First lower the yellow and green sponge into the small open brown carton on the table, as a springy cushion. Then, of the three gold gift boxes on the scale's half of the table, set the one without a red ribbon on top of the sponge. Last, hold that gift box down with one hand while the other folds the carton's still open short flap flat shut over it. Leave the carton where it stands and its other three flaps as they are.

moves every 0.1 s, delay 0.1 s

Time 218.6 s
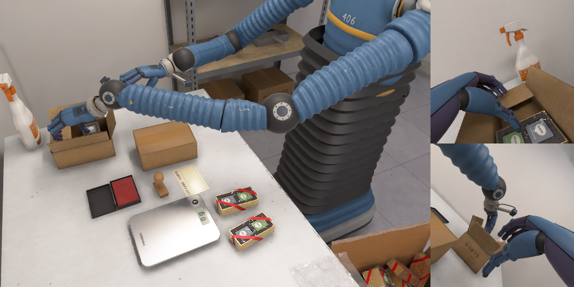C543 R427676486444572460441431458072t515498642i523585642m506585642r489586637e522684625 L381683456462589525587525542069t515501643i523417642m506417642r489416638e545645434

R495516491502500498500 L501504499e496493503
R498508496 Le496493502
hold
hold
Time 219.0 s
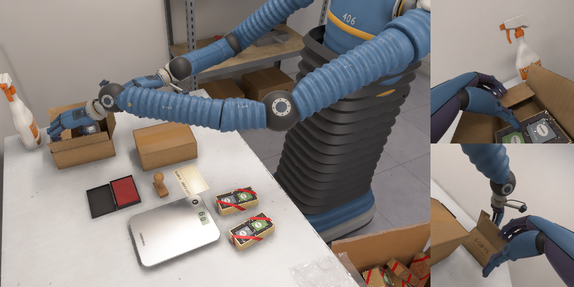C543 R425682484445574461440433457072t515498642i523585642m506585642r489586637e521684623 L381684456462589525587526543069t515500643i523417642m506417642r489416638e545643433

hold
R501498499
hold
L502499499
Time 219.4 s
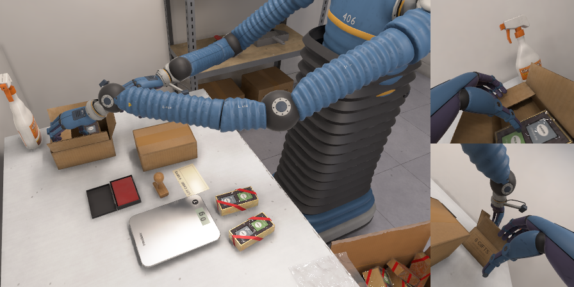C543 R425682484445574461440433457072t515498642i523585642m506585642r489586637e521685623 L381684456462589525587526543069t515501643i523417642m506417642r489416638e545643433

hold
R499498499
R495497498
R490496495 Lt499500500
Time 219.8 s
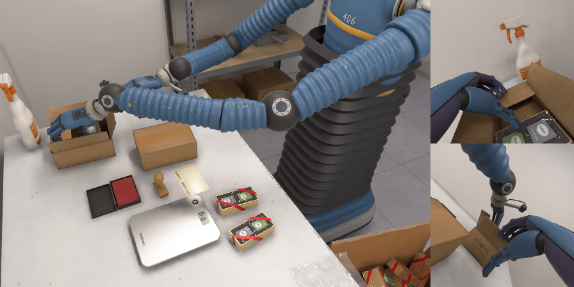C543 R424681484445574461440433457072t515498642i523585642m506585642r489586637e521684622 L381684456462589525587525543069t515501643i523417642m506417642r489416638e545643433

R486495494
R483494493500500500500 L501499500
R481495492 Lt498500500
R481497491
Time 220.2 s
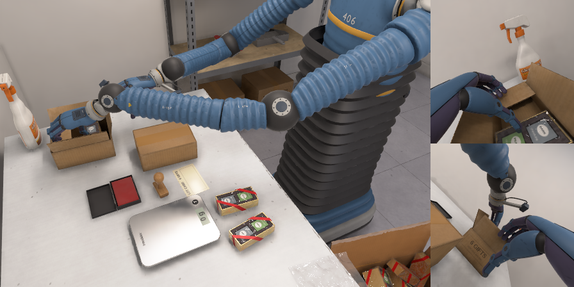C543 R416680481445574461439433457072t515498642i523585642m506585642r489585637e517682618 L381684456462589525587525542070t515501642i523417642m506417642r489416638e545643433

R481501491
R482504492r500501501 Lt499499500
R483507493e493496488
R487511494
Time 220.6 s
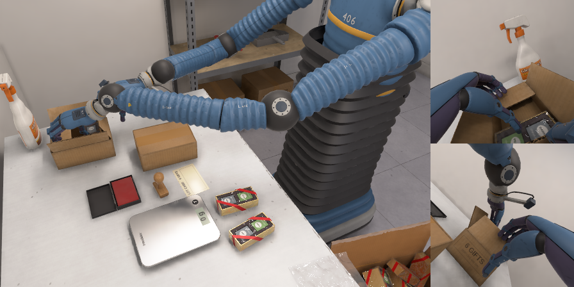C543 R409682478445574461439433457072t515498642i523585642m506585642r489586638e514681613 L381684456462589525587525543070t514502642i523417642m506417642r489416638e545643433

R490513495 Lt500499500
R494514497r500499499
R496514499 Lt500499500
R498512499
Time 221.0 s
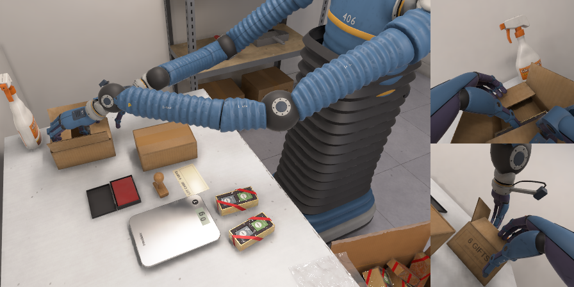C543 R405689476445574461439433457073t515498642i523585642m506586642r489585637e514682609 L381684456462589525587525543069t515501643i523417642m506417642r489416638e545643433

R500509499
R501504499
hold
R502499499
